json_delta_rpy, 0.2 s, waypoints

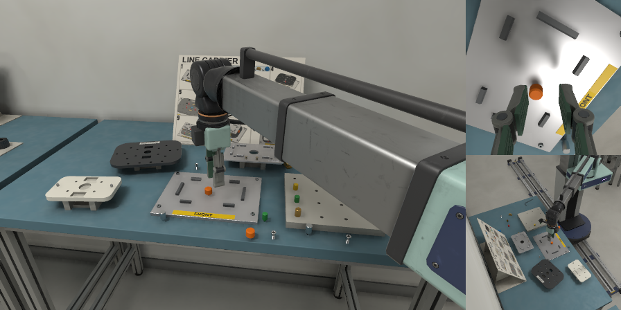R 506 -605 916, 0 0 -100, -49 87 0, 32. Base. Camera 385 -22 1279, 12 -88 -46, -99 -14 0

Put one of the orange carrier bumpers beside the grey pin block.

{"arm": {"position": {"x": 18.0, "y": -0.9, "z": -6.0}, "rotation": {"roll": 0.0, "pitch": -0.3, "yaw": 0.0}}, "base": {"forward": -0.2, "left": 0.0, "turn_left": 0.0}}
